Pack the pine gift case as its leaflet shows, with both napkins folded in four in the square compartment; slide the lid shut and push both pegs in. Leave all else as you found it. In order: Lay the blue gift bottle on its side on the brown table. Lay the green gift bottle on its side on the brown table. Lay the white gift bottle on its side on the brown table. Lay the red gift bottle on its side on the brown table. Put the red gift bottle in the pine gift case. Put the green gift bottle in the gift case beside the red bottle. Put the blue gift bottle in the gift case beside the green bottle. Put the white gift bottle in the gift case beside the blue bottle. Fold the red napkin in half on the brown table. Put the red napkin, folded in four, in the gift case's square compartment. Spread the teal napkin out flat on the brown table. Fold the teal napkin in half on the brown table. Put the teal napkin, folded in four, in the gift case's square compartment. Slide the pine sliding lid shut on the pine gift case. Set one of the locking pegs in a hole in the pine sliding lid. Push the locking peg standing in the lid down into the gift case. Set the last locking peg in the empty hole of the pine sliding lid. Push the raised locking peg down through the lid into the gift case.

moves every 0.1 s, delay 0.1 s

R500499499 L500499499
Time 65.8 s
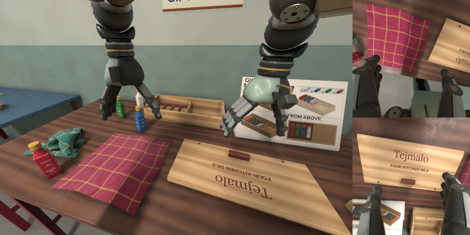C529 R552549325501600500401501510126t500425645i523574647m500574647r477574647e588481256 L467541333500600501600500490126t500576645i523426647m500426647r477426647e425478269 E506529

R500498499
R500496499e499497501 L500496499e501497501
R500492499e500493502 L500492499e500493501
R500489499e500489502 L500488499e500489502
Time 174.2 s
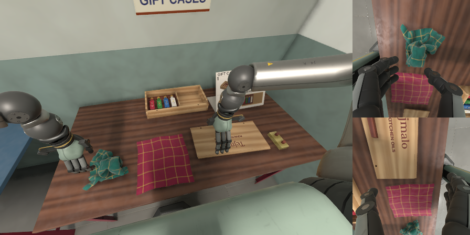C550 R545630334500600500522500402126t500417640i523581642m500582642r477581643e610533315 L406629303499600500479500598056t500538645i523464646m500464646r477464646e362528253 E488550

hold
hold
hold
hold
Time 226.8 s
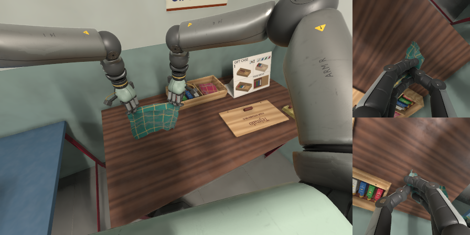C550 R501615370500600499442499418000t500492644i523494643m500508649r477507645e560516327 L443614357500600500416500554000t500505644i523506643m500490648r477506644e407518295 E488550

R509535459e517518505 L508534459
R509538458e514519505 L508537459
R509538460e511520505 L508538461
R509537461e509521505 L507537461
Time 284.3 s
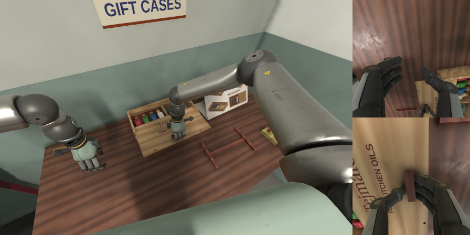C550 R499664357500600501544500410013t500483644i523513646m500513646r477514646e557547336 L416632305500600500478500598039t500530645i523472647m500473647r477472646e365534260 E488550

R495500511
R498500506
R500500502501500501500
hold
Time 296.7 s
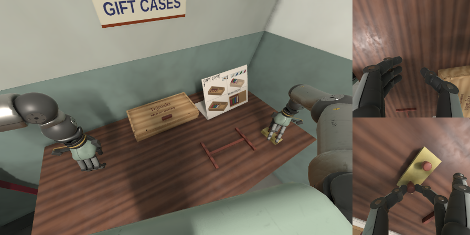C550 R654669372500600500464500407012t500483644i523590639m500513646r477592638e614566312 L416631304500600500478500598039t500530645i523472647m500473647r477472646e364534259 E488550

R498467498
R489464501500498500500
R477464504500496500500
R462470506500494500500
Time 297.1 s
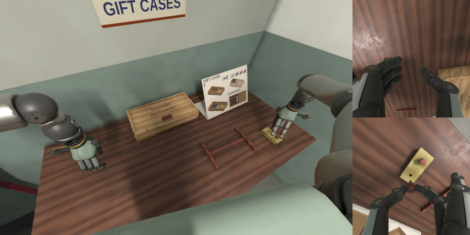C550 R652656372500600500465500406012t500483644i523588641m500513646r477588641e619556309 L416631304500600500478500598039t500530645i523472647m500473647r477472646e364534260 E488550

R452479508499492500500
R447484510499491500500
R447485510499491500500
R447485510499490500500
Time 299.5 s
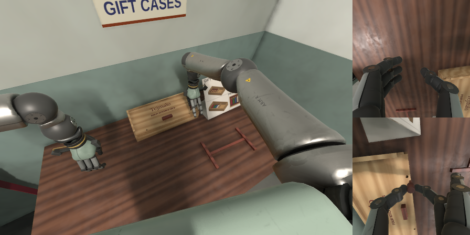C550 R522647399503600494544493410012t500483644i523588641m500513646r477587641e543554334 L416631304500600500478500598039t500530645i523472647m500473647r477472646e365534259 E488550

R501516498
R503509498
R502503497
hold
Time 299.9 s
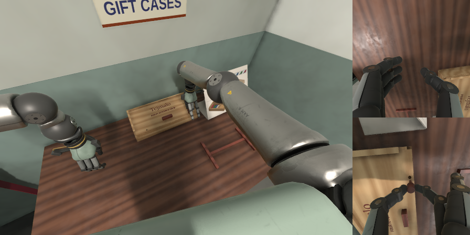C550 R519654400503600494545493411012t500483644i523588641m500513646r477587641e536561333 L416631304500600500478500598039t500530645i523472647m500473647r477472646e365534259 E488550

hold
hold
hold
R503499497
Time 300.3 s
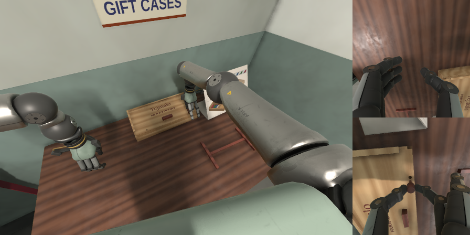C550 R519654400503600494545493411012t500483644i523588641m500513646r477587641e536561333 L416631304500600500478500598039t500530645i523472647m500473647r477472646e365534259 E488550

R504499496
R504499496
hold
hold
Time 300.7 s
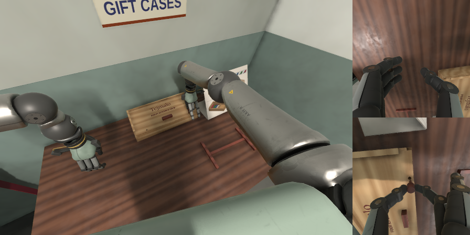C550 R520654400503600494545493411012t500483644i523588641m500513646r477587641e537561333 L416631304500600500478500598039t500530645i523472647m500473647r477472646e365534259 E488550

R505500498501500501500
R507501500502499501500
R506502499
R502502497
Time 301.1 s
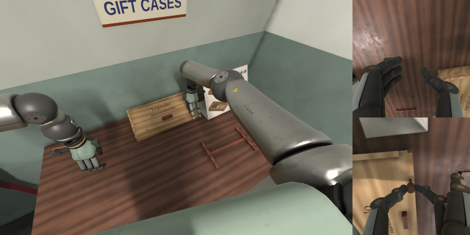C550 R522655400503600495546495411012t500483644i523588641m500513646r477587641e540560334 L416631304500600500478500598039t500530645i523472647m500473647r477472646e365534259 E488550

R500502497
R500502497
R500503496
R501503496
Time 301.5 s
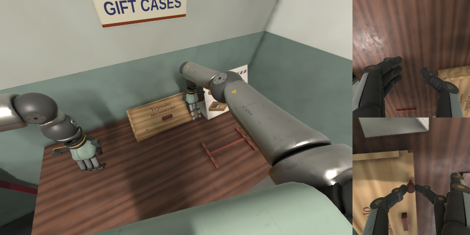C550 R521656400503600495546495411012t500483644i523588641m500513646r477587641e540561333 L416631304500600500478500598039t500530645i523472647m500473647r477472646e365534259 E488550

R502502496
R502501497
hold
hold
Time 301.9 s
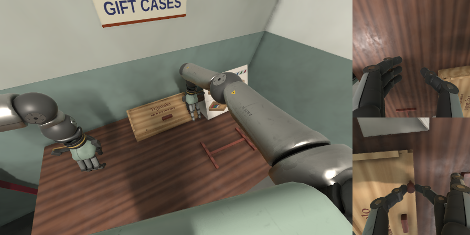C550 R521658400503600495546495411012t500483644i523588641m500513646r477587641e539562333 L416631304500600500478500598039t500530645i523472647m500473647r477472646e365534259 E488550

hold
R502501497
R502503497
R502503496
R502502497
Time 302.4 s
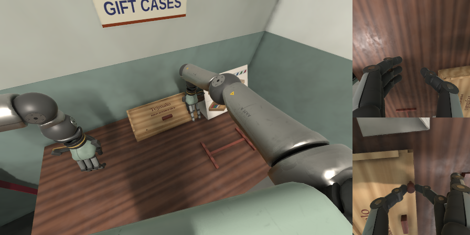C550 R521659400503600496546495411012t500484644i523588641m500513646r477587641e539563333 L416631304500600500478500598039t500530645i523472647m500473647r477472646e365534259 E488550

R502503497
hold
Rt500514495i500499500m500481493r500501499
hold
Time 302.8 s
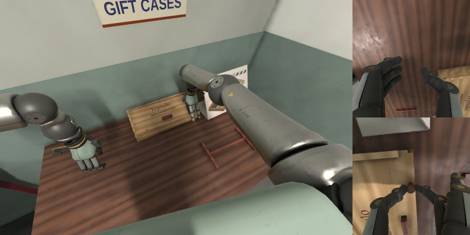C550 R521659401503600496546495411012t500484644i523588641m500513646r477587641e538564333 L416631304500600500478500598039t500530645i523472647m500473647r477472646e365534260 E488550

Rt500510496m500486494
Rt500503499i500501500m500494498r500502499
R501503496t500499500m500499499
Rt500498500m500500499
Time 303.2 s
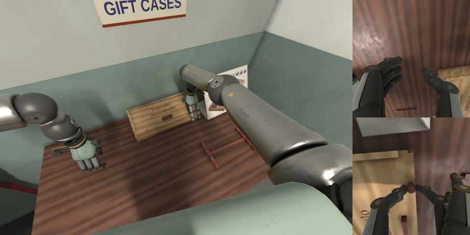C550 R521659401503600496546495411012t500484644i523586641m500514646r477584643e538564333 L416631304500600500478500598039t500530645i523472647m500473647r477472646e365534260 E488550

hold
Rt500499500m500500499
R502498497t500497500m500502500
R502495497501500501500t500492500i500505497m500508500r500505496
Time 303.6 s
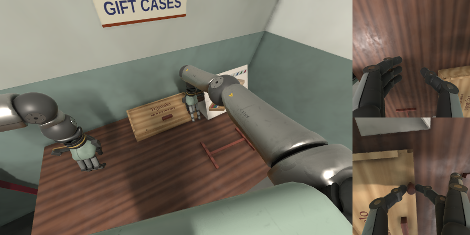C550 R521660400503600496546495411016t500482644i523587641m500516646r477587641e538564333 L416631304500600500478500598039t500530645i523472647m500473647r477472646e365534259 E488550

R501490497502500502500t500492500i500508494m500508501r500510493
R502484496503501502500t500495500i500507495m500506501r500508494
R503481493504500502500i500512491r500512490
R506487488r500509493
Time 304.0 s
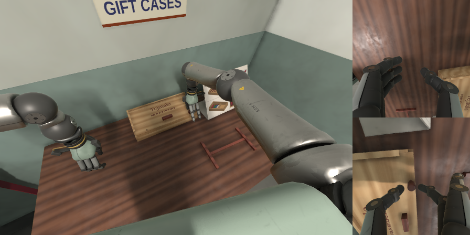C550 R521657400501600498546498411031t500475645i523591639m500523646r477592638e547559335 L416631304500600500478500598039t500530645i523472647m500473647r477472646e365534259 E488550

R508495483501500501500r500508493
R507500484r500506495
R505501488i500504496
R503500493
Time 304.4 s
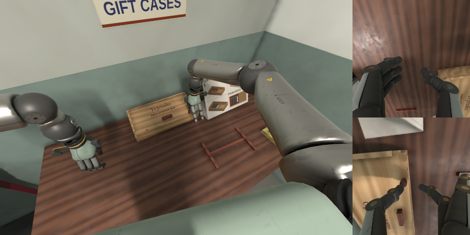C550 R524654395500600501546501411032t500474645i523599632m500524647r477598633e562554336 L416631304500600500478500598039t500530645i523472647m500473647r477472646e364534259 E488550

Ri500504496r500503497
Ri500504496
hold
Rr500503497
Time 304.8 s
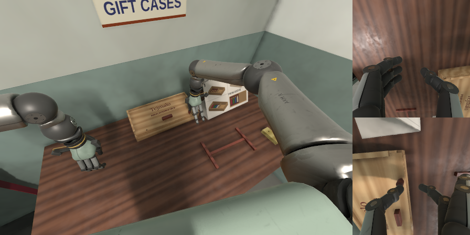C550 R525654393500600500546500411032t500474645i523599632m500524647r477601631e564554335 L416631304500600500478500598039t500530645i523472647m500473647r477472646e365534259 E488550

hold
R500500498
R500500499
R500500499
hold
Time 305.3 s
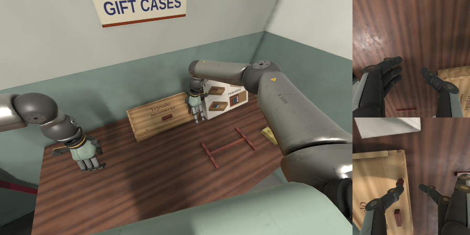C550 R524654393500600500546500411032t500474645i523599632m500524647r477601631e564554335 L416631304500600500478500598039t500530645i523472647m500473647r477472646e365534259 E488550

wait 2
R500500499
R500501499
R500503498
R501504498
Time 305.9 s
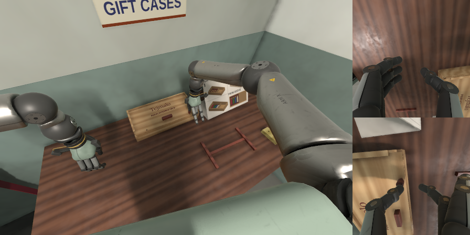C550 R524655394500600500546500411032t500475644i523599632m500524647r477601631e563554335 L416631304500600500478500598039t500530645i523472647m500473647r477472646e365534259 E488550

R501506498t500500501
R502508498t500499501
R502509499
R502510499
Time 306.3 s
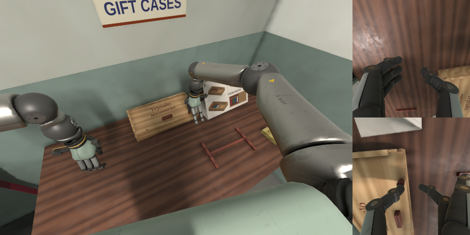C550 R524656394499600501546501411030t500476644i523599632m500524647r477601631e563555336 L416631305500600500478500598039t500530645i523472647m500473647r477472646e365534260 E488550

R502511498t500497502
R502511497
R502510497t500497502
R503510497
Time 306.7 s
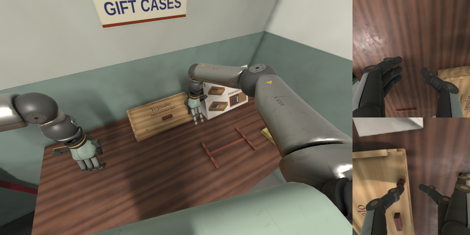C550 R524658394499600501546502411031t500475645i523599632m500524647r477601631e563556336 L416631305500600500478500598039t500530645i523472647m500473647r477472646e365534260 E488550

R503512497t500497502
R503514497t500496502
R503516496t500495502
R503518496t500493502
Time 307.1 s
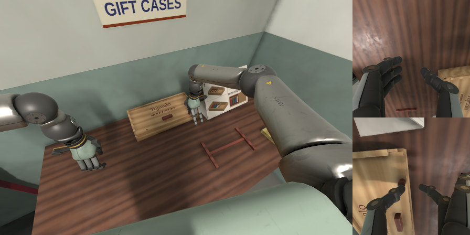C550 R524659396499600503546503411028t500478644i523599632m500524647r477601631e562557337 L416631305500600500478500598039t500530645i523472647m500473647r477472646e365534261 E488550

R504520495t500492503
R504522495t500491504
R501501501500500500500t500489505
Rt500488505
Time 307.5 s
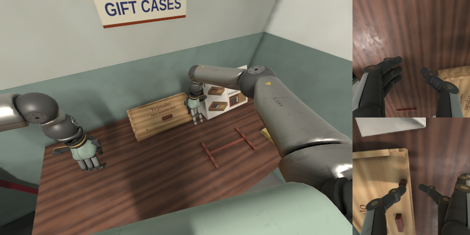C550 R523659397498600504546505411027t500479642i523599632m500524647r477601631e563558337 L416632305500600500478500598039t500530645i523472647m500473647r477472646e365534262 E488550

hold
Rt500500499
Rt500502499
Rt500504499
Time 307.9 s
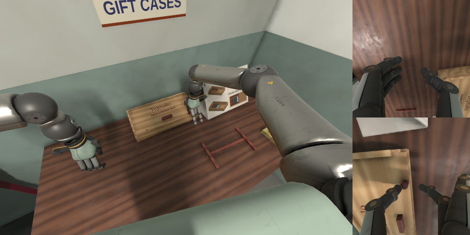C550 R523659395498600504546505411036t500470646i523599632m500524647r477601631e563557335 L416631304500600500478500598039t500530645i523472647m500473647r477472646e365534259 E488550

Rt500505499
R502495499t500505499 L501500500
R502487498m500501500
R504477498t500502499m500502500
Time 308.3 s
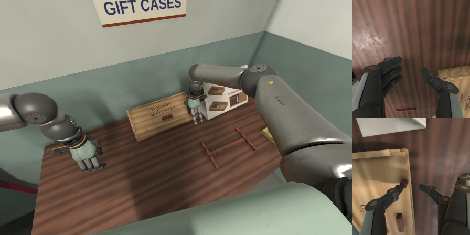C550 R523658395499600504546504411033t500473645i523599632m500524647r477601631e563557335 L416631304500600500478500598039t500530645i523472647m500473647r477472646e365534259 E488550

R508470496
R521474493t500499500
R537486488
R548497486499500500500
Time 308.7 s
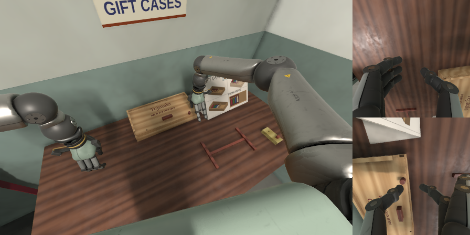C550 R530648394499600504546504411034t500474645i523599632m500525647r477601631e571550335 L416631304500600500478500598039t500530645i523472647m500473647r477472646e365534259 E488550

R552501485
R552502485
R550502484
R549502485499500500500
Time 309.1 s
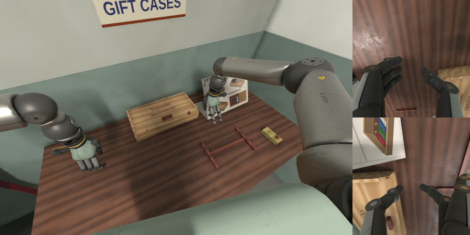C550 R551648388499600503546504411034t500474645i523599632m500526647r477601631e590549329 L416631304500600500478500598039t500530645i523472647m500473647r477472646e364534259 E488550

R550502485
R550502485
R550502485e527496481
R550502485e523496481
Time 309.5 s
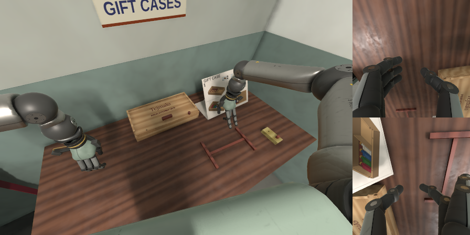C550 R573650382499600502546503411034t500474645i523599632m500526647r477601631e606549321 L416631304500600500478500598039t500530645i523472647m500473647r477472646e364534259 E488550

R549502485e523500480
R550502485499500499500
R550501486
R550501486
